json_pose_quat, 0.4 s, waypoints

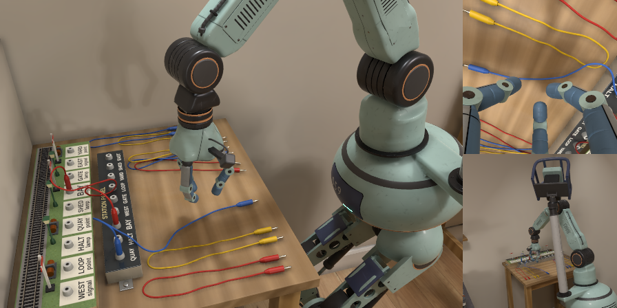R 429 104 99, 1 0 -100, 99 -13 1, 29, tips 0 -34 147, 15 9 147, -14 9 147. Base. Camera 557 744 612, -24 -80 -55, -96 29 0
{"arm": {"position": [0.429, 0.104, 0.099], "rotation": [0.004, 0.753, 0.658, 0.004], "gripper": 0.029, "thumb": [0.000, -0.034, 0.147], "index": [0.015, 0.009, 0.147], "middle": [-0.014, 0.009, 0.147]}, "base": [0.000, 0.000, 0.000]}

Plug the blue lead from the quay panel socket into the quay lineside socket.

{"arm": {"position": [0.326, 0.062, 0.055], "rotation": [-0.012, 0.677, 0.735, -0.012], "index": [0.014, 0.008, 0.147], "middle": [-0.014, 0.008, 0.147]}}
